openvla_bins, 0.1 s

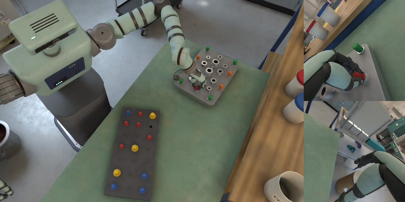R -381 193 549, -1 51 86, 51 74 -44, 81, tips 13 -10 103, 18 89 104, 3 90 105. L 214 -68 1030, 1 50 87, -97 -22 14, 5, tips 13 -31 104, 20 -49 105, 5 -48 104. Base. Camera 908, 1 -51 -86

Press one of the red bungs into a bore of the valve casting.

128 128 128 128 128 128 255 128 128 128 128 128 128 128 128 128 128 127 126 128 128 128 11 128 131 129 128 126 128 128 126 128 128 128 128
